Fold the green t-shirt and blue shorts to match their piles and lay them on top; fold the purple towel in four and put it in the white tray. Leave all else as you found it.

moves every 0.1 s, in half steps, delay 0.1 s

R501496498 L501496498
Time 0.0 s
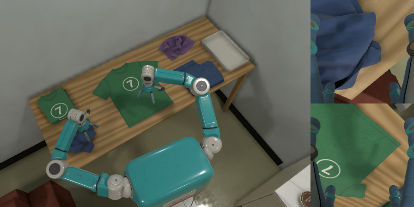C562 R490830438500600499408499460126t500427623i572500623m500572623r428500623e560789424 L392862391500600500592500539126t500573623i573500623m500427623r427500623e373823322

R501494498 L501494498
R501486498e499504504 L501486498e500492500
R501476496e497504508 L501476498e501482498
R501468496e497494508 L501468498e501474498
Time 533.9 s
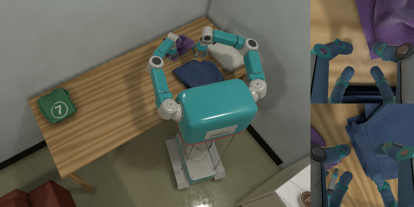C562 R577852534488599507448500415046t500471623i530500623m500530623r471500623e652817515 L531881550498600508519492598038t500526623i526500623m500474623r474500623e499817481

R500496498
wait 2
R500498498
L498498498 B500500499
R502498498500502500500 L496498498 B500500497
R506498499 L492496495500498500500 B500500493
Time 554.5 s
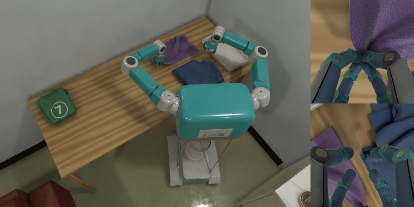C562 R596855544487597518441508420037t500474623i525500622m500525622r476500622e664818501 L507879530500600506525495597004t500510623i508500623m500493622r491500621e461808474

R470512552516484500500
R470512552516484502500
R470512552516484502500
R469512550516484502500
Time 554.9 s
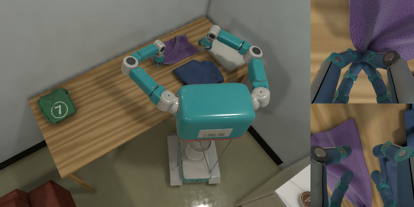C562 R589858556484595528451517414042t500472623i527500623m500528623r473500623e656819501 L507879530500600506526495597004t500510623i508500623m500493622r491500621e461808474

R471510545514484500500
R476508541512486501500
R483506530510490501500
R488504519508494501500
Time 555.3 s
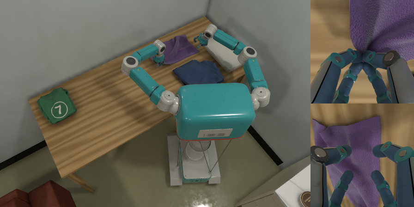C562 R583861567479591535461525411042t500472623i527500623m500528623r473500623e648820501 L507879530500600506525495597004t500510623i508500623m500493622r491500621e461808474

R493500509
hold
hold
hold
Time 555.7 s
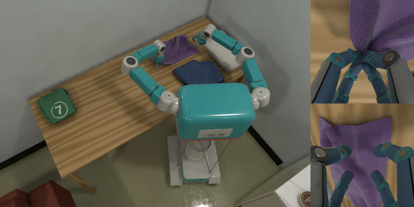C562 R581862570478590537463528411042t500472623i527500623m500528623r473500623e645821501 L507879530500600506525495597004t500510623i508500623m500493622r491500621e461808474

hold
R502496498
R504496498 L502496500 B500500501
R504496498 L504496502 B500500503
R504496498 L504496502 B500500505
R506496497 L504496502502502500500 B500500508
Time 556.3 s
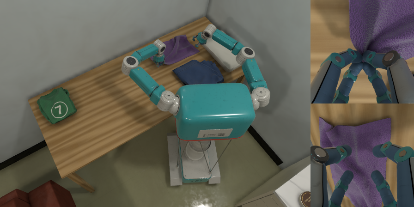C562 R582862570478590537463528411042t500472623i527500623m500528623r473500623e646821501 L508879530500600505525495597004t500510623i508500623m500493622r491500621e461808474

R508496497500502500500 L506496501 B500500511
R512496499 L508496503500502500500 B500501513
R516498499500504500500 L511498505500502500500 B500501514
R522498498500504500500 L515498509500504500500 B500502515
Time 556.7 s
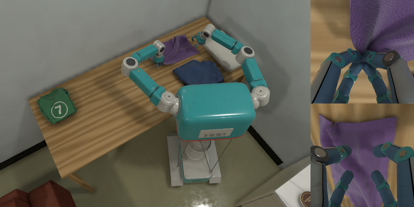C562 R579862570477590537465528411042t500472623i527500623m500528623r473500623e645821503 L506879529500600506524494597003t500510623i508500623m500493622r491500621e461808472

R526496498500506500500 L519496513500506500500 B500502517
R530496500500506500500 L523496515500506500500 B500503518
R534498500502506500500 L525498515500506500500 B500504519
R536498499502506500500 L529498517502506500500 B500505520
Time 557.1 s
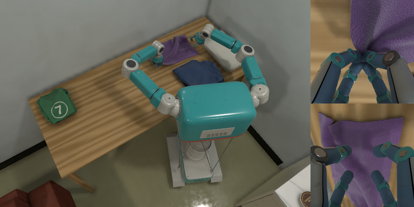C562 R577862570477590537466528410042t500472623i527500623m500528623r473500623e646821506 L505879528500600506523495597003t500509623i508500623m500493622r491500621e461809469

R540496499500508500500 L528496517502508500500 B500506521
R542496500498508500500 L530496520500508500500 B500507522
R542496499500508500500e540496501 L532496520500508498500 B500508522
R546498499500510500500 L533496523500508498500 B499509521
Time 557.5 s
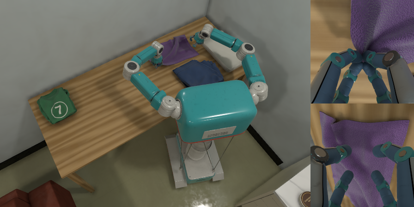C562 R576862570477590537467528410042t500472623i527500623m500528623r473500623e648822512 L504879528500600506522495597003t500509623i508500623m500493622r491500621e463810466

R548496498500510500500 L535498524502510500500 B498510521
R550496499500510500500 L537498522502510500500 B497511523
R546496500500508500500 L532496521500508500500 B497512525
R544498498500508500500 L532496521500508500500 B497513525
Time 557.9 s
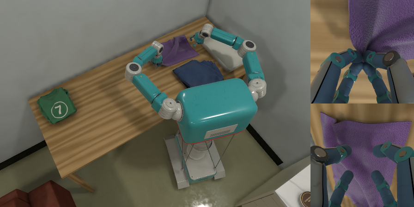C562 R576862571477590537466528410042t500472623i527500623m500528623r473500623e651822517 L504879528500600506522494597003t500509623i508500623m500493622r491500621e466811464

R544498499500510500500 L534498522500510500500 B497514523
R550496501500510500500 L537498523500510500500 B496515523
R551496500500510500500 L537496524502510500500 B496516522
R549496498500508500500 L535496522502508500500 B496517524
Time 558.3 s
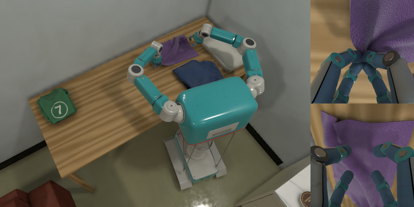C562 R576862571477590537467528410042t500472623i527500623m500528623r473500623e653822522 L503879529500600505522495597003t500509623i508500623m500493622r491500621e470813462

R541496498500508500500 L529498520500508500500 B496518522
R543498499500508500500 L531498519500508500500 B496520520
R544498498500508500500 L532496520500508500500 B496521519
R542496498500508500500 L531496518500508500500 B496522518
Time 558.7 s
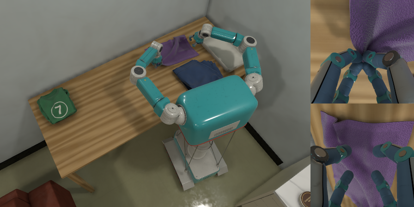C562 R575862571477590537467528410042t500472623i527500623m500528623r473500623e655822526 L503879529500600506522494597003t500509623i508500623m500493622r491500621e474814460

R539496500500508500500 L529496518500508500500 B496522517
R533496499500508500500 L525496515502506501500 B496523516
R532498499500506500500 L523496513502506501500 B497524513
R530498498500506500500 L521496512500506500500 B497525512
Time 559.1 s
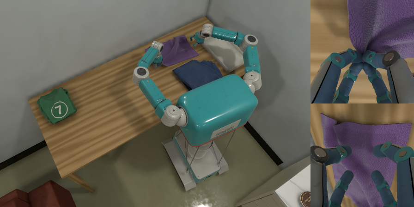C562 R577862571477590537466528410042t500472623i527500623m500528623r473500623e657822529 L504879529500600506523494597003t500509623i508500623m500493622r491500621e478814459

R526498498500504500500 L519498514501506498500 B497526507
R528496498500504500500 L522498511 B497526506
R521496498500504500500 L515496507500504500500 B497526506
R513496498500504500500 L509496505
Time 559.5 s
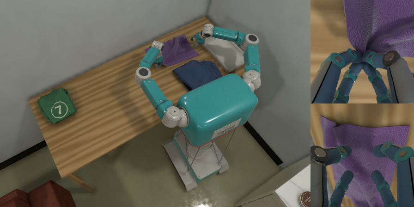C562 R579862571477590537465528411042t500472623i527500623m500528623r473500623e659822531 L506879530500600506524494597003t500509623i508500623m500493622r491500621e481815459

R509498497 L508496502
R507498498 L504498501
R507496498 L504498501502502501500
R504496499500502500500 L504498501
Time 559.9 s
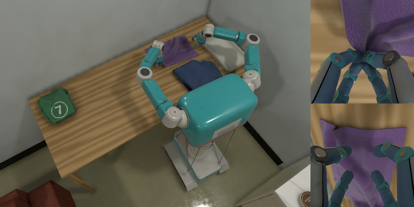C562 R580862570478590537464528411042t500472623i527500623m500528623r473500623e660822531 L506879530500600506524495597003t500509623i508500623m500493622r491500621e483815459

R503498499 L504496499
hold
R503496499
R503496499
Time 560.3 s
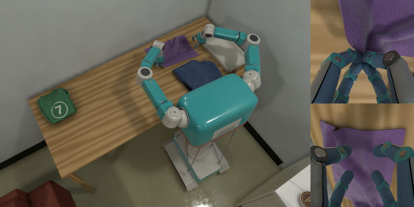C562 R581862570478590537463528411042t500472623i527500623m500528623r473500623e661822531 L507879531500600506525494597003t500510623i508500623m500493622r491500621e483815459

hold
L500498500
R501498498498500499500 L501496498 B500500500
R500504500495498496500
